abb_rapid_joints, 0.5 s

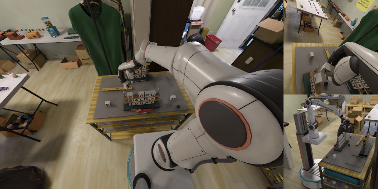R joints -11 -7 119 22 54 -72, 495 202 307, -8 6 -99, 66 75 -1, 21, tips 21 44 176, 33 87 177, 9 86 177, -14 61 79, -31 59 72. Torso joints 540. Base. Head -6 53. Camera 15 149 798, 60 -7 -80, -11 -99 0
MoveAbsJ [-10.5,-7.0,119.4,22.5,54.1,-71.6], vmax, fine, tool0;
g_MoveTo 21.3;
Set_thumb [21.1,44.2,175.6];
Set_index [33.2,87.2,177.5];
Set_middle [9.3,86.3,177.2];
Set_ring [-14.1,61.0,79.1];
Set_little [-31.0,59.0,72.0];
Set_torso [539.6];
Set_base [0.0,0.0,0.0];
Set_head [-6.2,53.0];

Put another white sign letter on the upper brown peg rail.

MoveAbsJ [-12.3,-14.4,129.0,15.8,38.1,-41.4], vmax, fine, tool0;
g_MoveTo 6.7;
Set_thumb [22.5,68.1,167.7];
Set_index [31.4,74.6,173.5];
Set_middle [8.6,73.3,171.9];
Set_ring [-14.3,61.5,78.7];
Set_little [-30.4,58.9,72.0];
Set_base [0.0,0.2,0.0];
